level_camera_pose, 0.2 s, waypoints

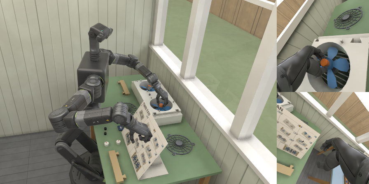R 60 858 888, 0 100 0, 97 0 25, 47, tips 15 16 124, 24 77 126, 6 77 125, -10 40 66, -22 39 59. L 252 1110 1561, -1 100 1, -90 -1 44, 22, tips 15 -28 124, 24 -67 125, 6 -65 124, -9 -40 61, -21 -40 55. Base. Camera 2006, 4 54 84, 100 -6 0
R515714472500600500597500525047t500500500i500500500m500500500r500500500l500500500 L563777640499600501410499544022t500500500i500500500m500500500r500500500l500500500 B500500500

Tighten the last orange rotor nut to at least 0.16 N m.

R515715472500600500597500525047t500500501l500500498 L563777640500600501435499576008t502483495i499510497m500505498r500500499l500500499
